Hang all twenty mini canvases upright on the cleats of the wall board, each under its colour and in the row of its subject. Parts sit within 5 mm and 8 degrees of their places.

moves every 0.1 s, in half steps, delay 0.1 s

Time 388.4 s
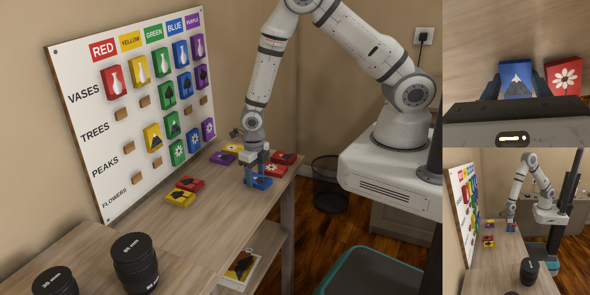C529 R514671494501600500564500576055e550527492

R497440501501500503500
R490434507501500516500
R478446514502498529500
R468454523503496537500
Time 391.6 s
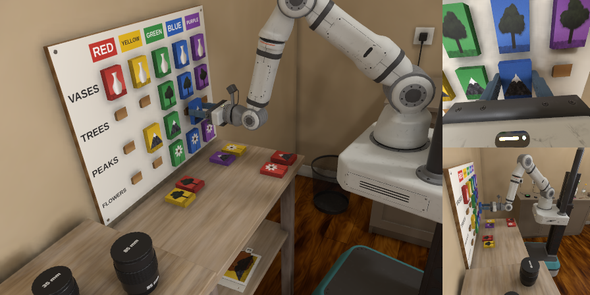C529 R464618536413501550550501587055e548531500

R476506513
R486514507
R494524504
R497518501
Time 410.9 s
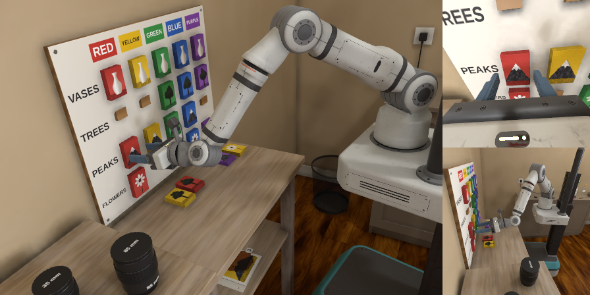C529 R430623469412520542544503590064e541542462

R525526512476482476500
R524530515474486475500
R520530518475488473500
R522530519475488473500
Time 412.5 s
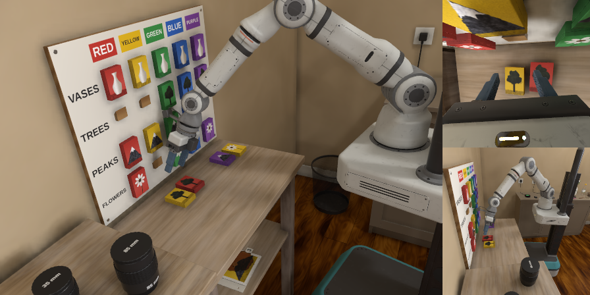C529 R449648486460591492542526587064e543535489

R522532530504504462500
R521530527508506464500
R517526521510506469500
R511520514508504477500
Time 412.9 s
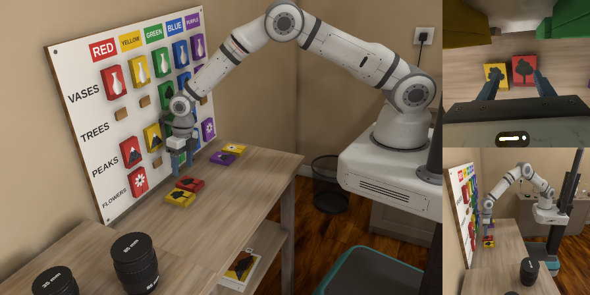C529 R455656494490599496551509586064e537544491

R506512507
R503504503502500496500
R500498500
hold
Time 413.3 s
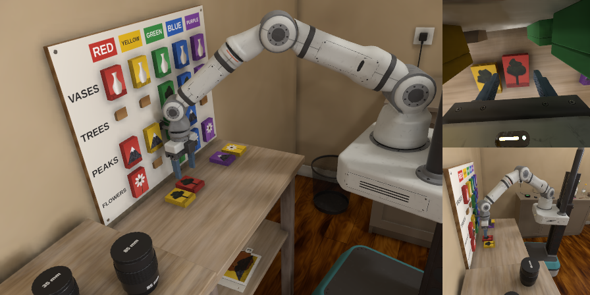C529 R456659496501600500553500585064e534550491

R501504498
R501530498
R500556500
R500558500
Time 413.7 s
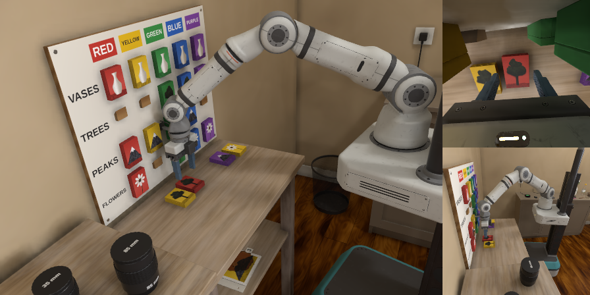C529 R456661495501600500553500585064e533551491

R500542500500500500490
R501522498
R500512500
R500504500
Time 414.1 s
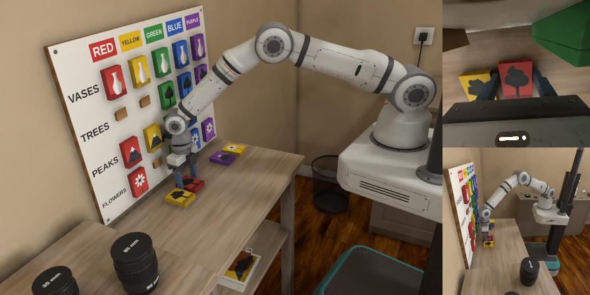C529 R456670495501600500553500585064e531557491

hold
hold
hold
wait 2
R500470500508500512500
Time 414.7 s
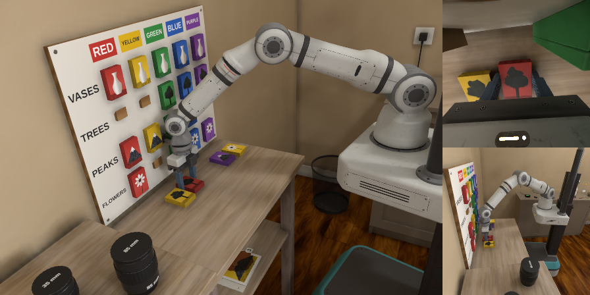C529 R456671495501600500553500585055e531557491

R498440499513500525500
R494422493505498533500
R490430489493494534500
R483436484491492535500
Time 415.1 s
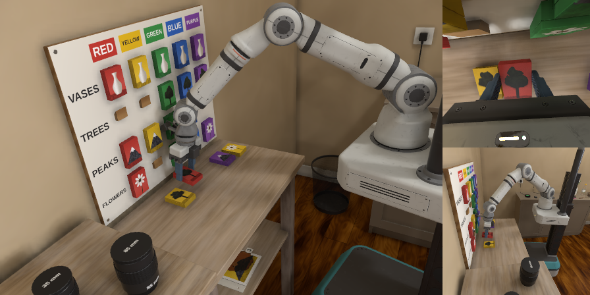C529 R455659494483598503552506585055e537545490

R481434478494490537500
R481432474498492539500
R481434474500492538500
R479436473503494537500
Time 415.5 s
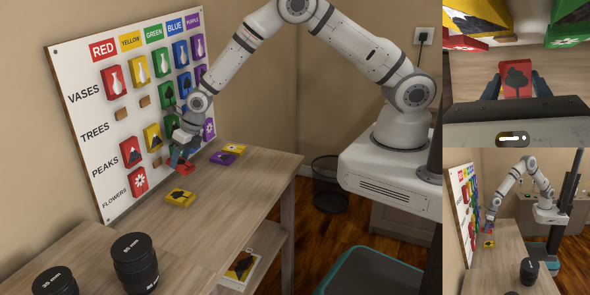C529 R451646490456590498542523588055e545532489

R478436472507494538500
R478436472509496537500
R479436473512498536500
R478438472515500535500
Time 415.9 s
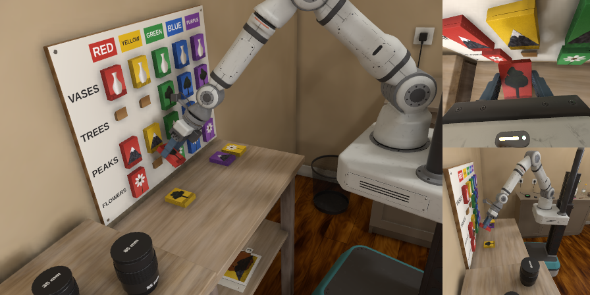C529 R447632484434575500532528591055e552524485

R478438472519500535500
R478438472520502533500
R479438473521504531500
R478438475523508532500
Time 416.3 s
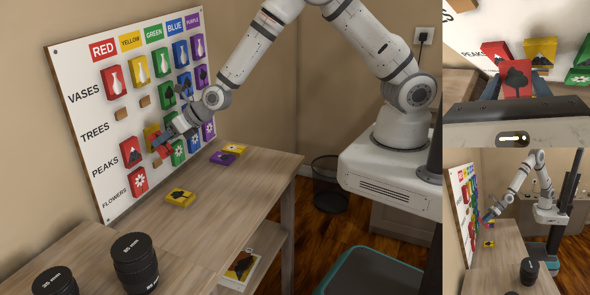C529 R442619478417555510526522594055e556521480

R478440475523510530500
R478442477524512529500
R478442477524512529500
R477442478522516528500
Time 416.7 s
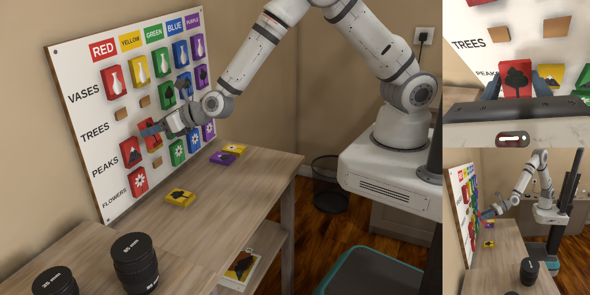C529 R437606473409533524529511595055e556521473

R476444480522518525500
R474448484522520525500
R472452489520522524500
R475466497515522520500
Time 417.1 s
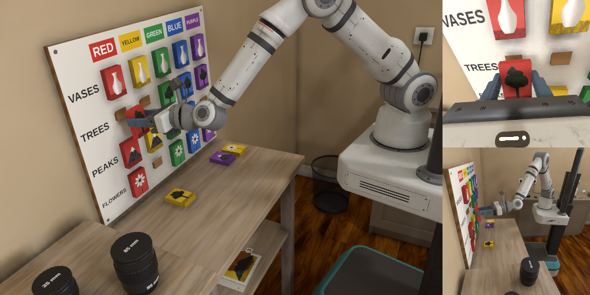C529 R432595469409510540541503591055e553526466

R479480503509518513500
R488490503506510507500
hold
hold
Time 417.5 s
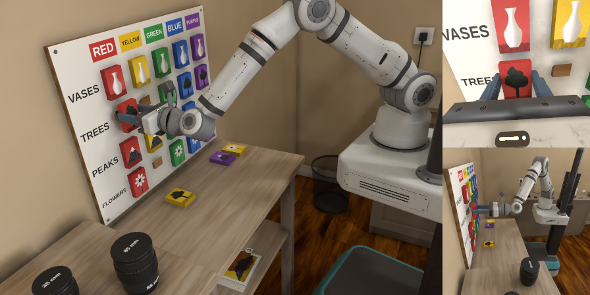C529 R428591470413501550550501587055e548533462

R485500509
R470500517
R469502521
R478504514
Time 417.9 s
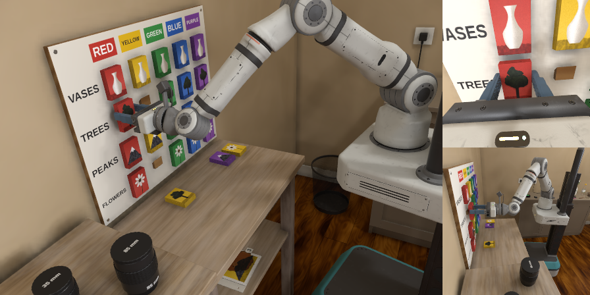C529 R424591472414500550550501586055e547534463

R488516508
R492524503
R497518501
R500506500
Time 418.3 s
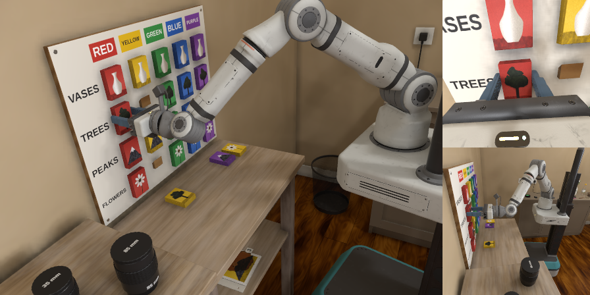C529 R421594474413500550550501587055e544538464

hold
hold
R500500500500500500517
hold
hold
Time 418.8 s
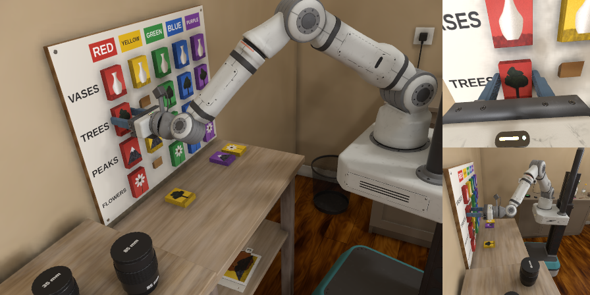C529 R421595474413500550550501587063e543538464

hold
hold
hold
R524500487492500488500
R547504475485498475500
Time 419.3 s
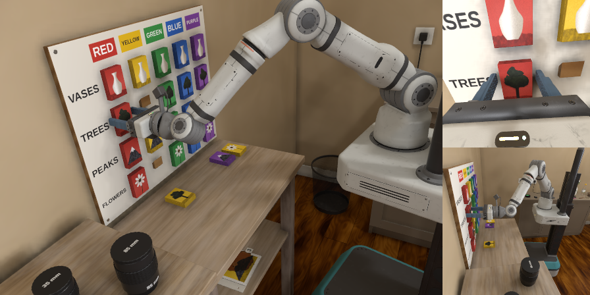C529 R421595474413500550550501587072e543538464

R548508471482488476500
R532522482480478480500
R521536492480476482500
R520540496478478481500
